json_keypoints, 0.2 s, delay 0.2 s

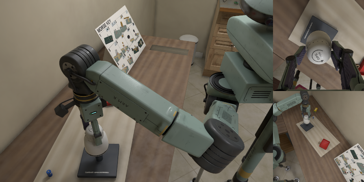R 683 176 173, 0 0 -100, 48 -88 0, 63. Base. Camera 553 578 664, 0 -77 -63, -100 0 0
{"arm": {"points": [683.2, 176.5, 292.7, 663.7, 212.7, 172.6, 703.1, 140.0, 172.8]}, "base": [0.0, 0.0, 0.000]}

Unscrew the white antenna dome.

{"arm": {"points": [683.7, 176.1, 292.6, 698.9, 214.2, 172.5, 668.3, 137.3, 172.7]}}
